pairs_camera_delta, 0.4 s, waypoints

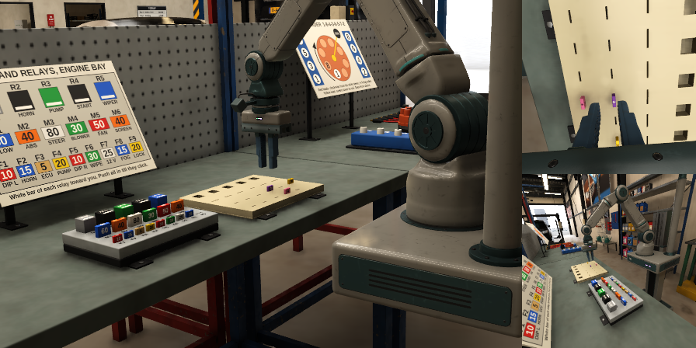R 16 -26 1509, 4 98 21, -79 -10 61, 20. Base. Camera 1247, -4 -98 -22

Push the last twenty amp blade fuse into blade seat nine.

position x=+46 y=-1 z=+69 rotation rx=+0.1 ry=+0.0 rz=-0.1 | base forward=+0 left=+0 turn_left=+0.0
